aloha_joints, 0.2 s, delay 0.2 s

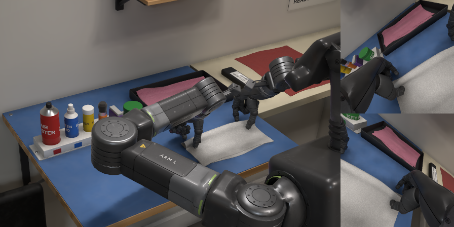R joints 122 48 -105 117 67 -67 76, 542 -158 16, -5 8 -100, 100 1 -5, 20, tips 15 23 124, 15 73 126, 6 44 74, -10 40 66, -21 39 60. L joints 109 28 -90 109 62 -82 85, 542 34 16, -6 -8 -99, -100 0 6, 20, tips 15 -24 124, 15 -74 125, 7 -44 74, -10 -41 66, -21 -39 59. Torso joints 126. Base. Camera -438 806 880, 69 -49 -53, -55 -83 5
[1.910, 0.495, -1.572, 1.909, 1.074, -1.428, 1.483, 0.21, 0.015, -0.024, 0.124, 0.015, -0.074, 0.125, 0.007, -0.044, 0.074, -0.010, -0.041, 0.066, -0.021, -0.039, 0.059, 2.124, 0.846, -1.833, 2.037, 1.171, -1.175, 1.324, 0.21, 0.015, 0.023, 0.124, 0.015, 0.073, 0.126, 0.006, 0.044, 0.074, -0.010, 0.040, 0.066, -0.021, 0.039, 0.060, 0.126, 0.000, 0.000, 0.000]

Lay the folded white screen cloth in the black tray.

[1.910, 0.498, -1.571, 1.927, 1.077, -1.438, 1.494, 0.13, 0.015, -0.028, 0.124, 0.015, -0.067, 0.125, 0.007, -0.044, 0.074, -0.010, -0.041, 0.066, -0.021, -0.039, 0.059, 2.124, 0.855, -1.834, 2.059, 1.170, -1.184, 1.334, 0.12, 0.015, 0.027, 0.124, 0.015, 0.065, 0.125, 0.006, 0.044, 0.074, -0.010, 0.040, 0.066, -0.021, 0.039, 0.060, 0.126, 0.000, 0.000, 0.000]
